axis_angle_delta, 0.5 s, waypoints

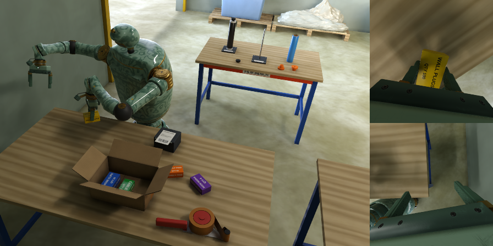R 504 -415 175, 33 24 -91, 56 -83 -1, 110. L 418 -43 87, 13 -7 -99, -43 -90 0, 54. Base. Camera 1293 1365 1149, -64 -52 -57, -65 76 5

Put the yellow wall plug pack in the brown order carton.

right position: 0.0 0.0 0.0; rotation: -0.87 0.41 -0.26 0.1
left position: 3.7 13.7 12.1; rotation: 0.03 0.02 1.00 13.9; gripper: 5.2
base: 0.0 0.0 0.0
